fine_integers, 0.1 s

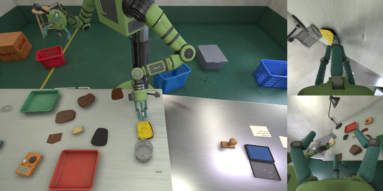R 407 -43 347, 45 89 -7, 89 -45 -11, 102. L 320 461 37, 42 61 -67, -38 -55 -74, 28. Camera 563 709 681, -43 -43 -80, -71 71 0
40680,-4290,34676,-16320,-8888,-14207,10194,32030,46147,3665,-22193,6963,-3061,2800

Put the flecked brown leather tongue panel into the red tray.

40689,-4277,34671,-16325,-8893,-14212,10192,31873,45923,4190,-22198,6967,-3050,2800
